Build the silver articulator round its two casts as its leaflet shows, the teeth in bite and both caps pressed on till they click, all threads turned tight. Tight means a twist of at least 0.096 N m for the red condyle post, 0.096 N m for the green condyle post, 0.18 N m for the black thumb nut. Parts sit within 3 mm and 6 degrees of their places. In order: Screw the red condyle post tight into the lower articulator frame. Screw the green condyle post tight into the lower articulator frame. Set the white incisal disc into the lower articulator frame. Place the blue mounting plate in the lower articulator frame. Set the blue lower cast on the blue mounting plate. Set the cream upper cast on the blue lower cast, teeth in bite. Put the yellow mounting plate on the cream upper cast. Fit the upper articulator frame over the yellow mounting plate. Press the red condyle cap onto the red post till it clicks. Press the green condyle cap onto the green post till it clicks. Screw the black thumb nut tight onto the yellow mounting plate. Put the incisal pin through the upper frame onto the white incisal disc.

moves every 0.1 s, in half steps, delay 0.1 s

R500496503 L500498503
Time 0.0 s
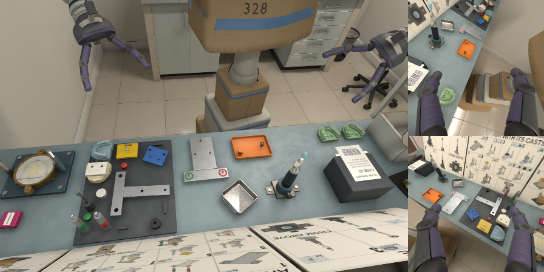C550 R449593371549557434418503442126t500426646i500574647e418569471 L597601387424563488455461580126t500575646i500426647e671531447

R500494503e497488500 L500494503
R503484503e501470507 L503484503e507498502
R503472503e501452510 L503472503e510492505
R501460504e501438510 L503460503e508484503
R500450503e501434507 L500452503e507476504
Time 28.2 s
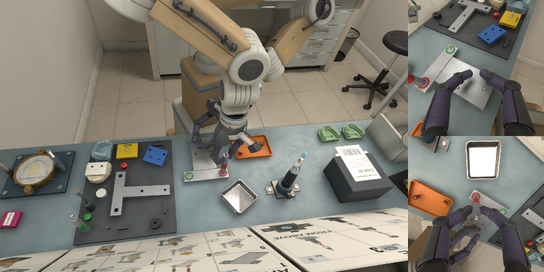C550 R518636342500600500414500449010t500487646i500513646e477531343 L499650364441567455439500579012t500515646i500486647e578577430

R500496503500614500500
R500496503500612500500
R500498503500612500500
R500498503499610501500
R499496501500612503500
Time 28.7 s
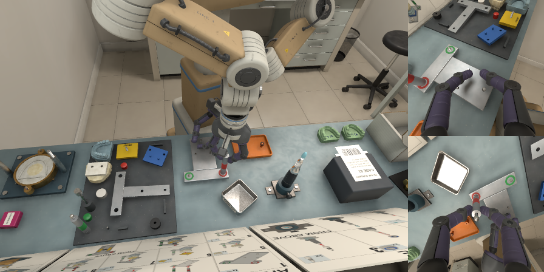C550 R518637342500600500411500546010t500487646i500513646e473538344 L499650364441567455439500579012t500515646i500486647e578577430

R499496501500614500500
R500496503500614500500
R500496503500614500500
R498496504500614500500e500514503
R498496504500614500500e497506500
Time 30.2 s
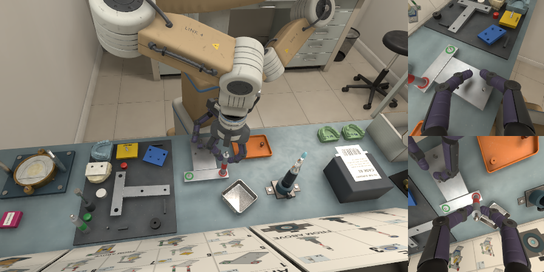C550 R518637341501600500593499463010t500487646i500514646e469546345 L499650364441567455439500579012t500515646i500486647e578577430

R500496503500616500500
R500496503500604500500t500509496i500485494
R500496506500568500500t500503499i500495498
R501496504500528500500t500499500i500501500
R500496503t500497500i500503500
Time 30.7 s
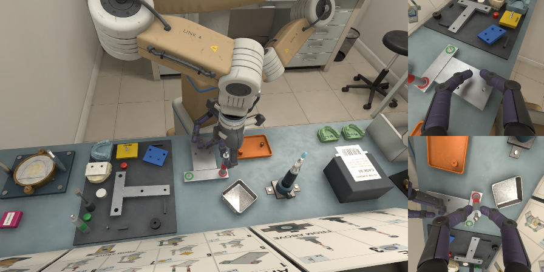C550 R518637342501600500529500404011t500487646i500514646e469548346 L499650364441567455439500579012t500515646i500486647e578577430

Rt500495500i500504500
Rt500494500i500505500
hold
Rt500498500i500502500
R500498503500492500500
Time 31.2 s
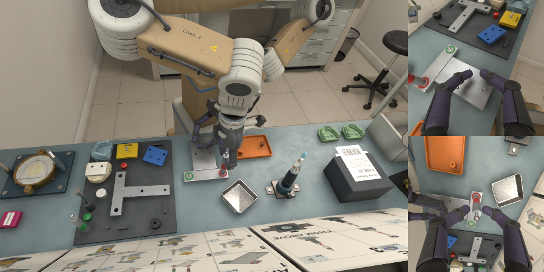C550 R518637342500600500527500404023t500480646i500520647e469548346 L499650364441567455439500579012t500515646i500486647e578577430

R501498504500454500500
R503496503500414500500e510478493
R501496501500392500500
R500496503500386500500
R498496504500386500500
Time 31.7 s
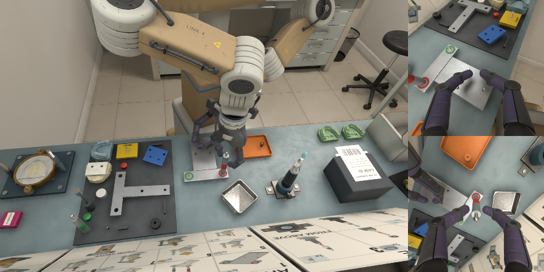C550 R518637341500600500570500429024t500480646i500520647e470545345 L499650364441567455439500579012t500515646i500486647e578577430

R500496503500388500500e511474495
R500496503500386500500
R500496503500386500500
R500498503500386500500
R500498503500386500500e517472498
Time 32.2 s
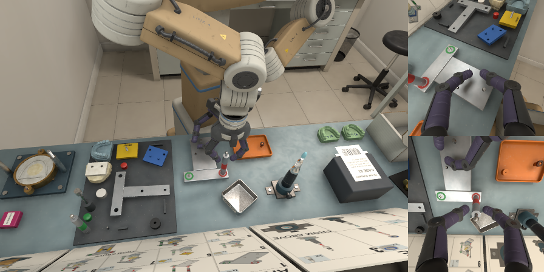C550 R518637342500600501597500522024t500480646i500520647e472539344 L499650364441567455439500579012t500515646i500486647e578577430

R500496503500388500500
R500496503500388500500
R500496503500386500500
R500496503500388500500
R500496503500386500500
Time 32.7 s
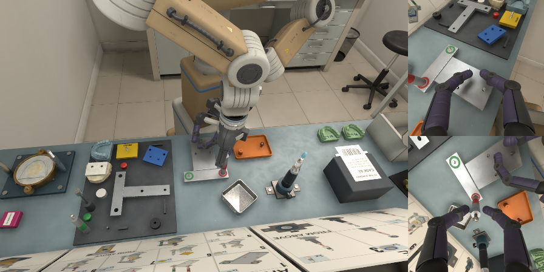C550 R518637342500600501532499595024t500480646i500520647e476532343 L499650364441567455439500579012t500515646i500486647e578577430

R500498503500388500500
R501496501500388500500e508494503
R500496503500388500500e501502501
R500498503500388500500e503500503
R500498503500386500500e503498503
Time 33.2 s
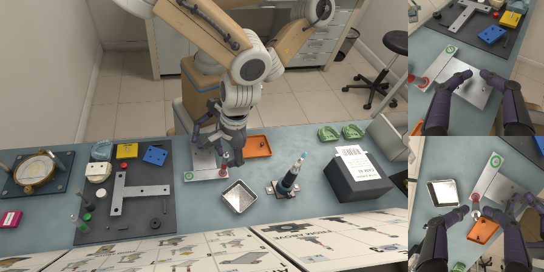C550 R518636341499600500437499577024t500480646i500520647e479529344 L499650364441567455439500579012t500515646i500486647e578577430

R500496503500386500500e501502501
R498496504500388500500e497502500
R500498503499384499500e500498500
R500498503499386499500e499502499
R500496503500388500500e500502500
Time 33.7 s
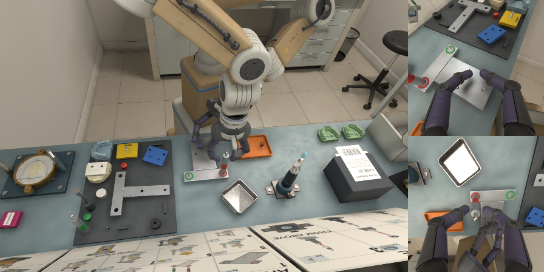C550 R518637342499600499401499485024t500480646i500520647e479529344 L499650364441567455439500579012t500515646i500486647e578577430

R500496503500386500500e500502500
R501496501500388500500
R500498503500394500500t500505500i500495500e511488503
R500496503500434500500
R500498503500474500500t500505500i500495500
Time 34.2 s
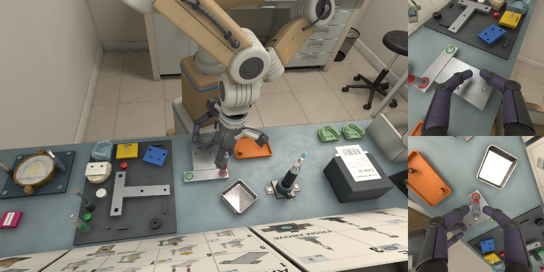C550 R518637341500600499459499409022t500481646i500520647e480527344 L499650364441567455439500579012t500515646i500486647e578577430

Rt500505500i500495500
Rt500505500i500495500
Rt500502499i500497499
Rt500506497i500490495
Rt500511495i500483492
Rt500513494i500481491
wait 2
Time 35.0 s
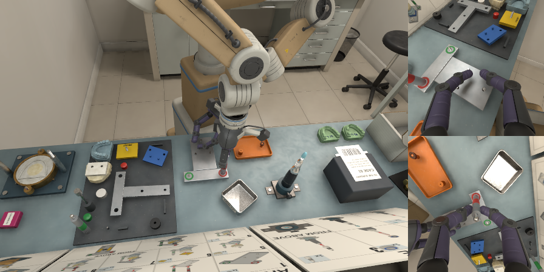C550 R518637342500600499469499405010t500487646i500514646e480527344 L499650364441567455439500579012t500515646i500486647e578577430

R500496503500544500500
R500496503500590500500
R500496503500612500500
R500496503500614500500
R500496503500612500500
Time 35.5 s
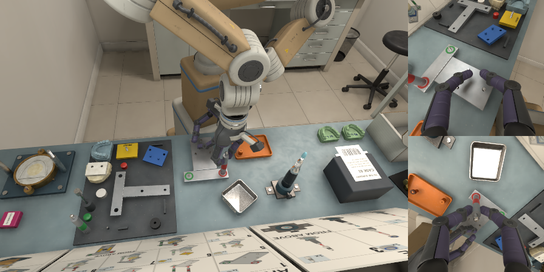C550 R518637342500600500420500440010t500487645i500514646e477530343 L499650364441567455439500579012t500515646i500486647e578577430

R500496503500612500500
R500496503499614501500
R500496503499610501500
R500496503500612500500
R500496503500612500500
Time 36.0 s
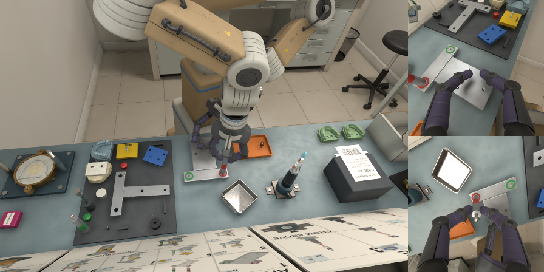C550 R518637341499600500407500536010t500487645i500514646e474537344 L499650364441567455439500579012t500515646i500486647e578577430

R500496503500612500500
R500496503500612500500
R500496503500614500500
R500498503500614500500
R498496504500614500500e500508503
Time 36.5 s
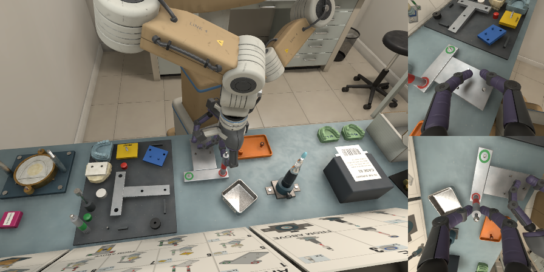C550 R518637341500600501482499598010t500487645i500514646e471543345 L499650364441567455439500579012t500515646i500486647e578577430

R498496504500612500500
R498496504501612501500e503500500
R500496503501612501500e506496500
R500496503500612500500
R498496504500612500500e500500500
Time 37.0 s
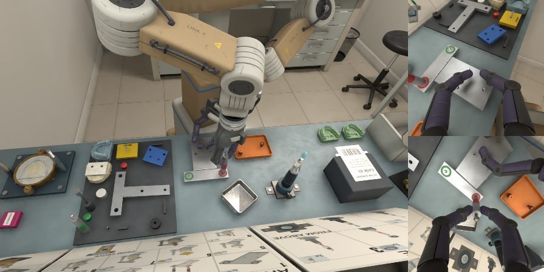C550 R518637341500600501574499567010t500487645i500514646e470545345 L499650364441567455439500579012t500515646i500486647e578577430

R498496504500614500500e501498499
R501496504500612500500e504498499
R501496504500612500500e506500500
R500496503500614500500
R500496503500616500500e504500502
